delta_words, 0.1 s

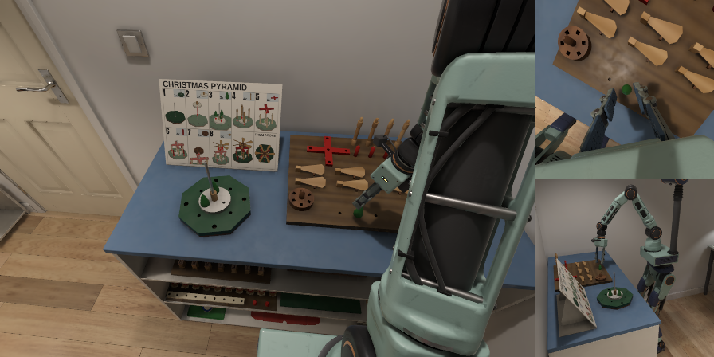R 280 580 445, -16 97 19, 77 1 63, 40. Base. Head 5 48. Camera 680, 0 74 67, 100 0 0

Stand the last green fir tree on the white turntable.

R down 13 tipaway 0 B500500500 E500500
